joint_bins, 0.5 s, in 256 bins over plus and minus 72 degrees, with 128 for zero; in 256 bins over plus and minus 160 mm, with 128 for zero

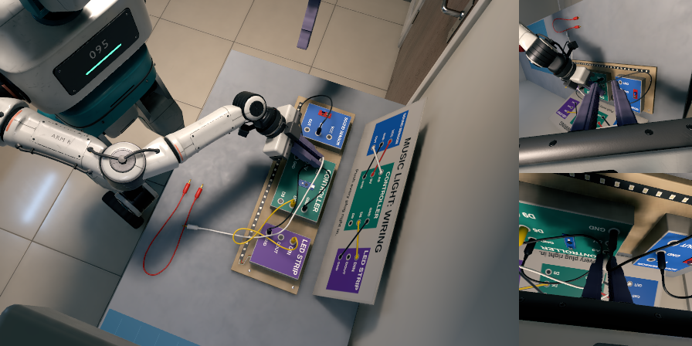R joints 78 -15 -93 60 -142 61 -113, 601 212 72, 67 26 -70, -37 93 0, 10. L joints 41 90 -25 99 -52 84 -145, 416 365 247, 24 -63 -74, -30 68 -67, 23. Torso joints 343. Camera 732 -214 1071, -21 28 -94, 78 63 2

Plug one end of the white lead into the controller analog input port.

128 134 128 132 135 118 114 1 128 128 128 128 128 128 128 46 128
